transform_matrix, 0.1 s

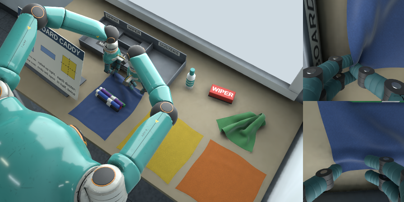R 557 43 38, 1 -1 -100, -1 100 -1, 30, tips 0 -24 146, 12 23 147, -12 23 147. L 565 196 30, -4 0 -100, -100 0 4, 0, tips 0 3 145, 12 -5 148, -12 -1 146. Base. Camera -84 -482 1264, 43 30 -85, 61 -79 3
right matrix: -1.000 -0.009 0.007 0.557 -0.009 1.000 -0.010 0.043 -0.007 -0.010 -1.000 0.038; gripper: 0.030; thumb: 0.000 -0.024 0.146; index: 0.012 0.023 0.147; middle: -0.012 0.023 0.147
left matrix: 0.001 -0.999 -0.043 0.565 -1.000 -0.001 -0.002 0.196 0.002 0.043 -0.999 0.030; gripper: 0.000; thumb: 0.000 0.003 0.145; index: 0.012 -0.005 0.148; middle: -0.012 -0.001 0.146
base: 0.000 0.000 0.000

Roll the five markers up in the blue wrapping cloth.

right matrix: -1.000 -0.009 0.002 0.558 -0.010 1.000 -0.016 0.042 -0.002 -0.016 -1.000 0.027; thumb: 0.000 -0.025 0.146; index: 0.012 0.022 0.146
left thumb: 0.000 -0.022 0.129; index: 0.012 0.018 0.135; middle: -0.012 0.018 0.135
